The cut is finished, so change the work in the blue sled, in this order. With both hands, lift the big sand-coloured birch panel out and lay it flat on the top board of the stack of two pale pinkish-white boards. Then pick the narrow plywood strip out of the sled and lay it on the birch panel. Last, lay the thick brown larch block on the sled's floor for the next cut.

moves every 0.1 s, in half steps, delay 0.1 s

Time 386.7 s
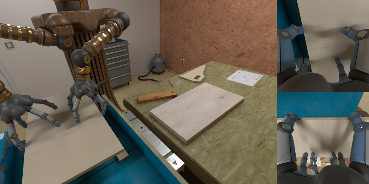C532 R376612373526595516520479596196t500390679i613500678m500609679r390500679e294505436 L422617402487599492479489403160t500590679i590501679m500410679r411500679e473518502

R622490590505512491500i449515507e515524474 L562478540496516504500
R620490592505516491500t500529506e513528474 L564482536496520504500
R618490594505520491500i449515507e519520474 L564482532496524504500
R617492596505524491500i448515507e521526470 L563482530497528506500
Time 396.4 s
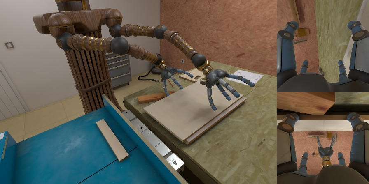C532 R565633479549548427578438512196t500390679i610500679m500609679r390500679e466550465 L620617412547553430421560492196t500610678i609500679m500390679r389501679e539547549

L492498503
Ri496500501
hold
hold
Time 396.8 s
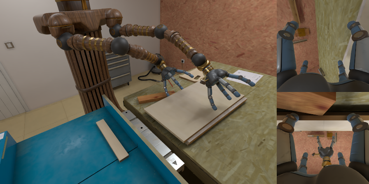C532 R566633479549548427578438512196t500391679i608500679m500609679r390500679e466550465 L620617412547553430420560492196t500610679i609500679m500390679r390500679e539547550

Rt500499500i498500501
R496498498 L488498501
Ri499500501 L486498501
hold
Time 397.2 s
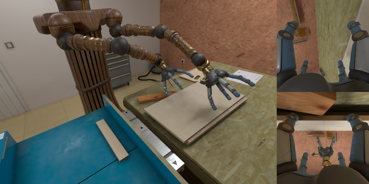C532 R566633479549547427577438512196t500390679i607500680m500609679r390500679e466550465 L619617412547553430420560492196t500610679i609500679m500390679r390500679e539547550

Ri500499500
R498498498i501499500
hold
Ri501500499
Ri501500499
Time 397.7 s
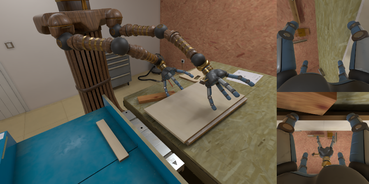C532 R566633478549547427577438512196t500390679i609499679m500609679r390500679e466550465 L619617412547553430420560492196t500610679i609500679m500390679r390500679e539546550

L492496503
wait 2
R494498505 L492498505
R489496509 L493498507
R489488509 L491496513502500502500
R493474507 L492496521
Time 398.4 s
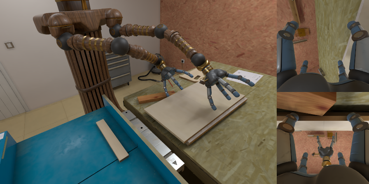C532 R565633479549547427577438512196t500390679i609499679m500609679r390500679e466550465 L619617412547553430420560492196t500610679i609500679m500390679r390500679e539546550

R494464503 L492494535504500504500
R494460499i499501500r501500500 L493494549509500505500
R485464488t500506500i493501500m500494500r507500500 L494490561511500509500
R469472477t500512500i488500500m500489500r512500500 L493490571513500511500
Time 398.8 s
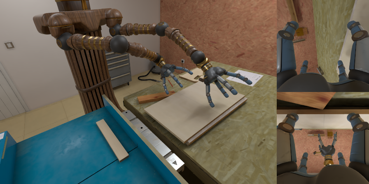C532 R564626480549547427577438512196t500390679i609500679m500609679r390500679e465547463 L619616419546557432419558494196t500610679i609500679m500390679r390500679e542542556

R449472459504502502500i488500500m500489500r512500500 L492490577515500510500
R432468445511502507500t500508500i489500500m500489500r511500500e454452428 L494490579515500510500
R423462432517500512500t500505500i489500500m500489500r512500500e437442412 L494490579515500510500
R420458430522500516500t500505500i488500500m500489500r512500500e422450404 L494490579515500510500
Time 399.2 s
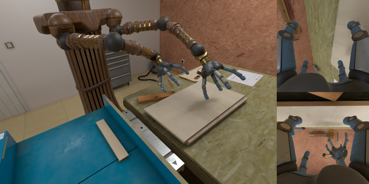C532 R554620472548551429579439510174t500403680i595500679m500596679r404500679e458539452 L619615435542567438415552499196t500610679i609500679m500390679r390500679e547534569

R418458428526500519500t500506499i488500500m500489500r512500500e409456403 L496490577515500510500
R420458428528502519500t500508499i488500500m500489500r512500500e402456410 L498490577515500512500
R418464428530502521500t500508500i488500500m500489500r512500500e397464416 L498492579517500512500
R418470428530500521500t500509500i488500500m500489500r512500500e393474423 L498492581517500510500
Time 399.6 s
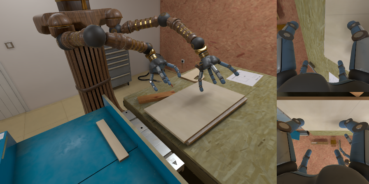C532 R537612457541569440586448500152t500411679i580500679m500582679r419500679e438528431 L619614452536576446411545504196t500610679i609500679m500390679r390500679e550528581

R418476426532500521500t500509500i488500500m500489500r512500500e392484431 L498488579515498510500
R416486426533502523500t500509500i488500500m500489500r512500500e395498439 L498490581515498512500
R416492424531502523500t500510500i488500500m500488500r512500500e400504448 L498492581515500512500
R418496424530500521500t500509500i495500500m500488500r505500500e405512456 L498490581515500512500
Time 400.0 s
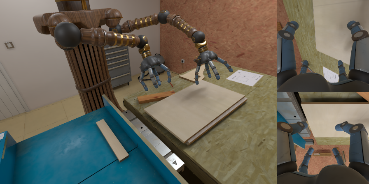C532 R519608442529586458593464489127t500422679i566500679m500569679r434500679e414523415 L619613470531584456408538508196t500610679i609500679m500390679r390500679e551523591

R418498424532500521500t500511500i495500500m500495500r505500500e407516461 L498492581517500512500
R418498424532502521500t500512500m500495500r503500500e416522469 L500492580517500510500
R418498426530502521500t500507500i499500500m500499500r501500500e425522476 L498490581515498510500
R416500426530500521500t500506498i487500497m500486497r513500497e434522481 L501490582515498512500
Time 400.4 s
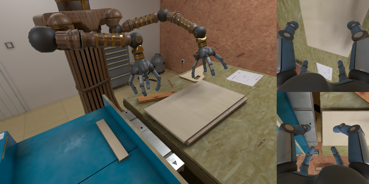C532 R501608427514597479597482483104t500436679i558500679m500560679r441500679e393525407 L619612488524591466405529512196t500610679i609500679m500390679r390500679e551520600

R418498426526500517500t500503500i499500500m500498500r501500500e438522484 L500490580515500512500
R418500428518500514500t500505499i494500499m500494499r506500499e440518488 L500492580515500512500
R416500428511500509500t500502501i505500501m500505501r495500501e437514491 L498494581517498510500
R416500430e431510493 L498492581517498510500
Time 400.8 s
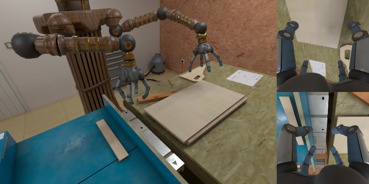C532 R482608412502600498598498482091t500442678i553500678m500553678r446500678e377529403 L619610506516596477403520514196t500610679i609500679m500390679r390500679e550518607

R415508432e435506497 L498490581515500512500
R417520432500500502500 L500492580515500512500
R423536436 L502492574515498510500
R430556441e452534499 L501494566513498509500
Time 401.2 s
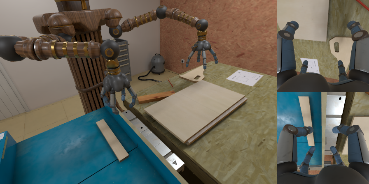C532 R464610396501600500598499482094t500443679i556500679m500556679r443500679e359530402 L619609523508599488402510515196t500610679i609500679m500390679r390500679e549516613

R438574450e460536500 L500496556511500507500
R449584459 L499496550511500507500
R463584472 L500496542509500507500
R478576484 L499496532507500505500
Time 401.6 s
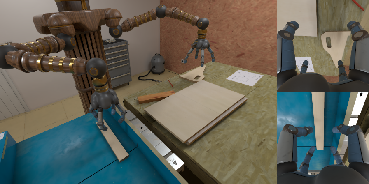C532 R451625385500600501598500482094t500443679i556500679m500556679r443500679e348539403 L619608537503600496401503515196t500610679i609500679m500390679r390500679e549515616

R489554495e506530497 L498498522
R496528500e510512497 L499498512
R498510502 L499498506502500500500
hold
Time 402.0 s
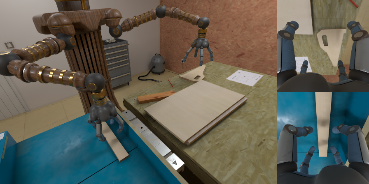C532 R448638383500600501598500481094t500443679i556500679m500556679r443500679e347546402 L619608541500600499401500515196t500610679i609500679m500390679r390500679e549514617

hold
hold
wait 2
R500498502 L500498502
R500498504 L504500502
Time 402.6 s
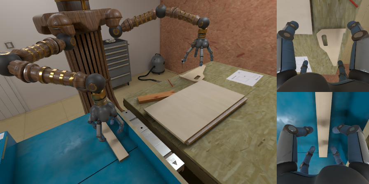C532 R448638383500600500598500481094t500443679i556500679m500556679r443500679e347546402 L619608542500600500401500515196t500610679i609500679m500390679r390500679e549514617

R500498504
hold
hold
hold
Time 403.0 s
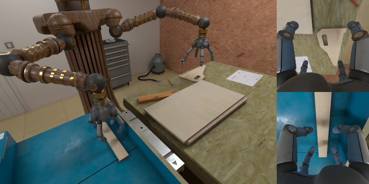C532 R448638383500600500598500481094t500443679i556500679m500556679r443500679e347546402 L620608541500600500401500515196t500610679i609500679m500390679r390500679e549515616

R498502500
R498508500 L498498500
R498524502
R498536502
R498544500 L498498502
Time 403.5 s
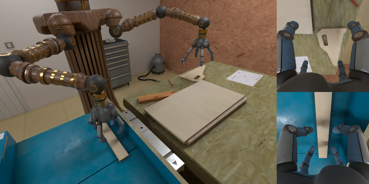C532 R448641383500600500598500481094t500443679i556500679m500556679r443500679e348548402 L620608541500600500401500515196t500610679i609500679m500390679r390500679e549515616

R498542500t500503500i498500500m500497500r502500500e516522498
R498530502t500509500i492500500m500492500r508500500
R500514502t500512500i488500500m500488500r512500500
R498504502t500512500i488500500m500488500r511500500
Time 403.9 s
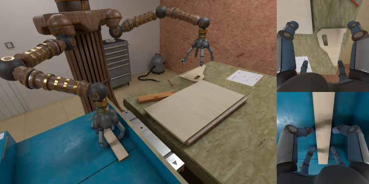C532 R448650383500600500598500481087t500447679i554500679m500554679r446500679e349552402 L620608541500600500401500515196t500610679i609500679m500390679r390500679e549515616

Rt500505500i489500500m500490500r511500500
Rt500505498i493499498m500493498r506500498
Rt500515493i479498491m499479491r520501492
R498496502t500525488i466498483m499466483r533502484
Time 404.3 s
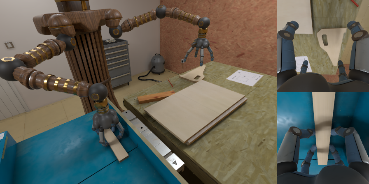C532 R448650383500600500598500481072t500454680i546501680m501546680r454499679e348553402 L620608542500600500401500515196t500610679i609500679m500390679r390500679e549515616

R500486502t500526488i463497482m497465483r535503483
R500468502i465492483m494469485r531507485
R498454502i468487484m492471486r528511487
R498458500i469485485m491471486r527513487
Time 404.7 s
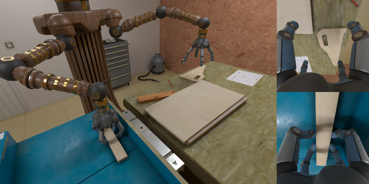C532 R448646383500600500598500481060t500460677i540508676m505539676r462493676e348550402 L620608541500600500401500515196t500610679i609500679m500390679r390500679e549515616

R498472500i469484485r527514487
Ri469482484m490471486
R500494500i469481484m489471486r528515486
Ri469480484r528516486
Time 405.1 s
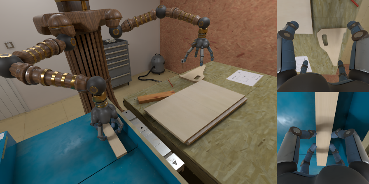C532 R448642383500600500598500481060t500459677i540508676m505539676r462494676e347549402 L620608542500600500401500515196t500610679i609500679m500390679r390500679e549515616

R498496502i469479484m488472486r528517486
hold
R498492502i469477483m487472486r528519485
R498486502i469476483m486472486r528520485
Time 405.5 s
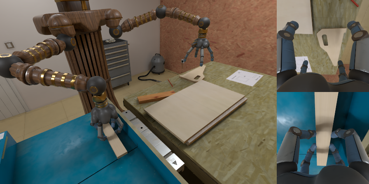C532 R448642383500600500598500481060t500459677i540507676m506539676r462494676e347548402 L620608541500600500401500515196t500610679i609500679m500390679r390500679e549515616

R498468502i469475483m485472486e508482497
R500448502i469474483r528521485e506470499
R504432504498498500500e512464499
R513430511500494500500t501523490m483472486r528523485e522468498
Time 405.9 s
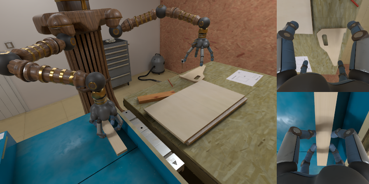C532 R448635383500600500598500481060t500459677i541506676m506539676r462494676e347544402 L620608541500600500401500515196t500610679i609500679m500390679r390500679e549515616

R536438520500486500500e540474496
R555456530500476500500e558484494
R573476541500470500500t501523490m481471486r529524484e576496494
R581490544500466500500e584504495
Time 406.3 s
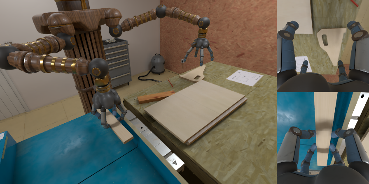C532 R456623387500600500600500492060t500459677i541506677m506539676r461495676e353538402 L620608542500600500401500515196t500610679i609500679m500390679r390500679e549514616

R585496547500464500500e588506499
R585494547500464500500t501523490m480471485e591504503
R583498548500466500500e593508506
R583496546500466498500t501523490m479471485e587510509
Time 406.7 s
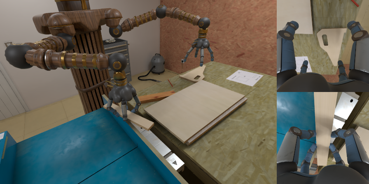C532 R474622396499600500598501519060t500459677i541507677m506539676r461495676e371538402 L620608541500600500401500515196t500610679i609500679m500390679r390500679e549515616

R583498548500464498500t501523490m478471485e590512513
R583498548500464498500t501523489e588510517
R583498548500464498500t501523489m477471484e589514521
R583498546500466498500t501523489e589512525
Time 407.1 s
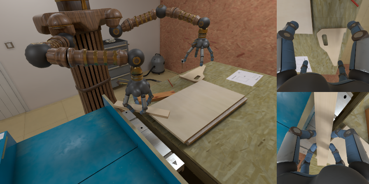C532 R493622406499600501590500544060t500459677i541507677m505539676r461495676e389539404 L620608542500600500401500515196t500610679i609500679m500390679r390500679e549515616

R583498546498466498500t501523489m476471484e594512530
R581502546498464498500t501523489e592514535
R581508546500464498500t501523489e591518539
R583514546500466498500t502523490e591520545
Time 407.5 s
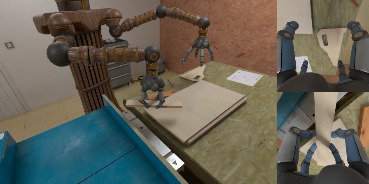C532 R512622416499600500574500567060t500459677i541507677m505539676r461495676e408542410 L620608542500600500401500515196t500610679i609500679m500390679r390500679e549515617

R583526546500466498500t502523489e592526551
R581532546500464498500t502523489e592530557
R581534546498464498500t502523489e589530563
R581536546498466498500t502523489e594534573
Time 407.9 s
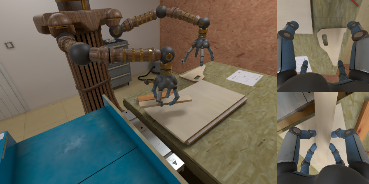C532 R531627426499600501554500584060t500459677i541507677m505539676r461495676e427546420 L620608542500600500401500515196t500610679i609500679m500390679r390500679e549514617

R583536544500466498500t502523489e593532583
R581536544500466498500t502523489
R575534540498468496500t502523489
R564534536498472496500t502523489
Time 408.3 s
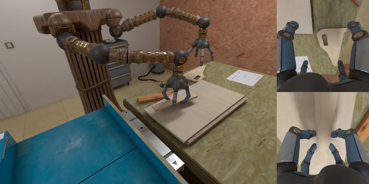C532 R552637437499600501527499596060t500459677i541507677m505539676r461495676e451554442 L620608542500600500401500515196t500610679i609500679m500390679r390500679e549514617

R545528523498480496500t502523489
R524524516498488498500t502523489
R509516505t502523489
R498514500500498498500t502523489r529524484
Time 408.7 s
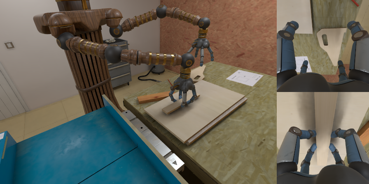C532 R562643442499600500514500599060t500459677i541507677m505539676r461495676e458557452 L620608542500600500401500515196t500610679i609500679m500390679r390500679e549514617

R496510498t502523489
R496506498t502523489
Rt502523489
Rt502523489
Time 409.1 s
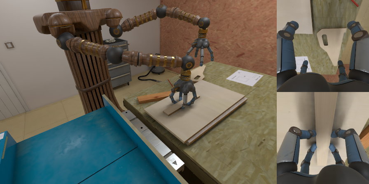C532 R562646442500600500513500599060t500460677i541507677m505539676r461495676e459559454 L620608542500600500401500515196t500610679i609500679m500390679r390500679e549514617

Rt502523489r528524484
Rt502523489
Rt502517493i474482488m484475489r524516489
Rt501506498i491496497m496492497r508504497
Rt500499500i501500500m500501500r499500500
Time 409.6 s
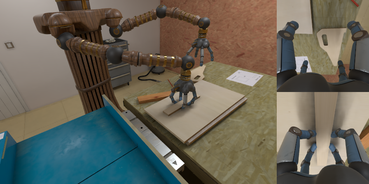C532 R562646442500600500513500599061t500459677i541507677m505539676r461495676e459559454 L620608542500600500401500515196t500610679i609500679m500390679r390500679e549514617

Rt500499500
R494500501t500498500i501498500m499501500r498501500
Rt500498500i502498500m499502500r498502500
Rt500493501i506497501m498507501r493503501
Rt500489502i510495502m495511502r489505502
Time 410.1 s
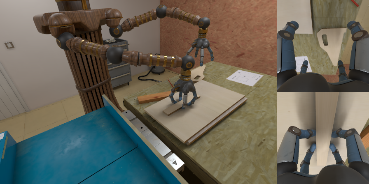C532 R562646442500600500513500599066t500457677i543509677m506542677r458494676e459559454 L620608542500600500401500515196t500610679i609500679m500390679r390500679e549514616

Rt500488502i511494502m494512502r487506502
Rt500489502i510493502m494511502r488506502
R494500501t500491501i510493501m495510501r490505501
R494494501t500487500i514494501m497514501r486503501
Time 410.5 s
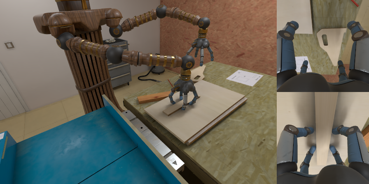C532 R562645442500600500513500599090t500444679i554501679m500554678r446501678e459559454 L620608542500600500401500515196t500610679i609500679m500390679r390500679e549514616

R494482501t500483499i519496500m498519500r481501500
R494466501t500489500i513500500m501515500r485499500
R490456503500502500500t500498500i504503500m502505500r495498500
R481468514500504500500i498503500m503498500r502498500e493480489
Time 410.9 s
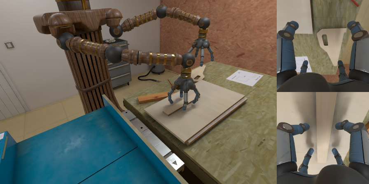C532 R562641442500600500513500599124t500428679i571497679m498572679r428502679e458557453 L620608542500600500401500515196t500610679i609500679m500390679r390500679e549514616

R470484523500506500500t500503500
R455494533500512500500i498501500r503499500
R440498546502516500500
R429498556502518500500m500499500e454496446
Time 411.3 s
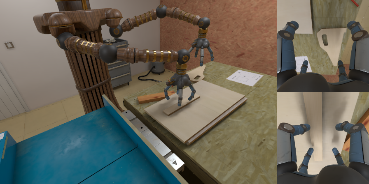C532 R555638448500600499520501598119t500431679i569500679m500569679r431500679e452553444 L620608542500600500401500515196t500610679i609500679m500390679r390500679e549514617

R420498565502522500500e455492450
R415498569502524502500e462494460
R415496571502524502500e466498467
R415500571502524502500e467502471
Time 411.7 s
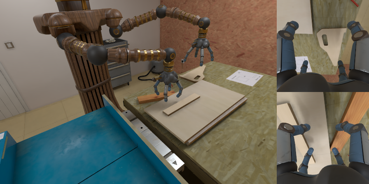C532 R538638462501600499536501593118t500431679i568500679m500569679r431500679e440551431 L620608542500600500401500515196t500610679i609500679m500390679r390500679e549514617

R415502569502524502500e469502475
R424506562502520502500e480504484
R435510553502516504500e489508491
R453508535502512504500
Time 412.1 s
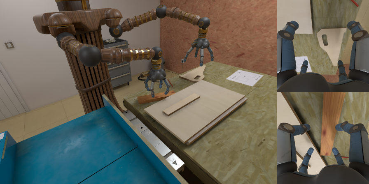C532 R522639476501600499551500586118t500431679i568500679m500569679r431500679e433550424 L620608542500600500401500515196t500610679i609500679m500390679r390500679e549514616

R476504519502508502500
R489502509
hold
hold
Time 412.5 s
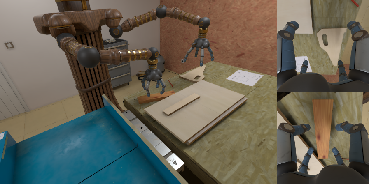C532 R517640480500600500555500583118t500431679i568500679m500569679r431500679e431551423 L620608542500600500401500515196t500610679i609500679m500390679r390500679e549515616

hold
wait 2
R496500496
hold
hold
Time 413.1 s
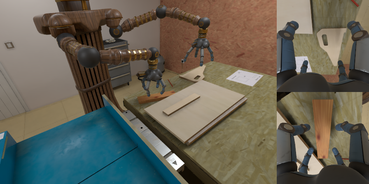C532 R517640480500600500555500583118t500431679i568500679m500569679r431500679e431551423 L620608542500600500401500515196t500610679i609500679m500390679r390500679e549515616

hold
R498502500
R498508500
R496522500
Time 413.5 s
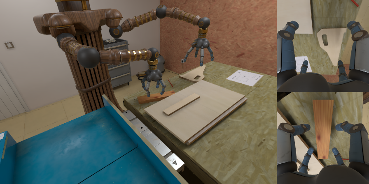C532 R517641480500600500555500583118t500431679i568500679m500569679r431500679e431551423 L620608542500600500401500515196t500610679i609500679m500390679r390500679e549515616

R496536500
R496548502
R498552500e507530509
R496544500e505522508
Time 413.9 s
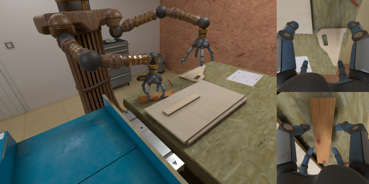C532 R517649480500600500555500583118t500431679i568500679m500569679r431500679e431556424 L620608542500600500401500515196t500610679i609500679m500390679r390500679e549515616

R496530500e507516507
R496516500
R498504500
hold
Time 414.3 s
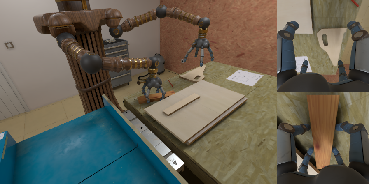C532 R517655480500600500555500583118t500431679i568500679m500569679r431500679e432559425 L620608542500600500401500515196t500610679i609500679m500390679r390500679e549515616

Rt500503500i497500500m500497500r503500500
Rt500508500i492500500m500492500r508500500
Rt500512500i488500500m500488500r512500500
R496500500t500512500i488500500m500488500r512500500
Rt500503500i498500500m500498500r502500500
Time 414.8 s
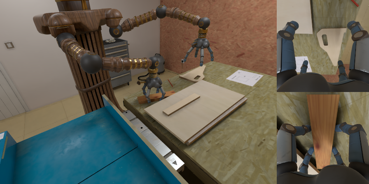C532 R517656480500600500555500583104t500439679i562500679m500562679r438500679e432559425 L620608542500600500401500515196t500610679i609500679m500390679r390500679e549515616

Rt500508498i486499497m499487497r513500497
Rt500519494i471498490m499471491r528501491
Rt500527490i460498484m499461485r538501485
Ri463495486m496465487r534505487
